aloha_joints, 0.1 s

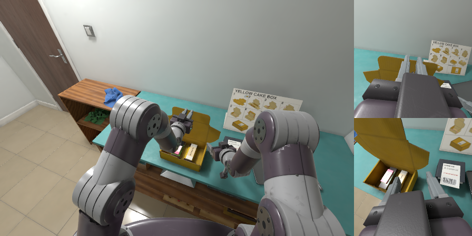R joints 5 7 44 122 -15 -50 2, 476 -178 1014, 82 13 -55, 16 -99 0, 66. L joints -25 32 9 119 4 -64 -2, 577 -37 1141, 93 -36 -10, -36 -93 -1, 19. Torso joints 748. Base. Camera 22 2 1629, 72 2 -69, 3 -100 0
[-0.439, 0.564, 0.149, 2.069, 0.078, -1.116, -0.033, 0.20, 0.079, 0.128, 0.763, 2.128, -0.262, -0.870, 0.038, 0.70, 0.748, 0.000, 0.000, 0.000]

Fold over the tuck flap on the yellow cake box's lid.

[-0.419, 0.670, 0.105, 1.899, 0.059, -1.005, -0.032, 0.20, 0.097, 0.250, 0.750, 1.991, -0.289, -0.843, 0.052, 0.80, 0.748, 0.000, 0.000, 0.000]
